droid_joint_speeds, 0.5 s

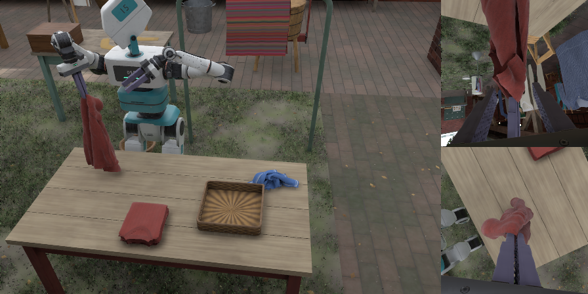R joints 138 11 -116 54 141 -99 162, 505 -75 1271, 5 15 -99, 85 -53 -4, 3. L joints 111 68 -68 130 107 -56 20, 405 88 1272, 51 -71 -47, 81 59 0, 60. Torso joints 378. Base. Camera 1881 855 2106, -78 -17 -60, -19 98 -3

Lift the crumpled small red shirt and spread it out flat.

[-0.01, 0.05, -0.05, -0.05, -0.03, -0.04, 0.07, 0.96, 0.17, -0.39, -0.10, 0.00, -0.38, -0.12, 0.60, 0.53, 0.001, 0.000, 0.000, 0.000]
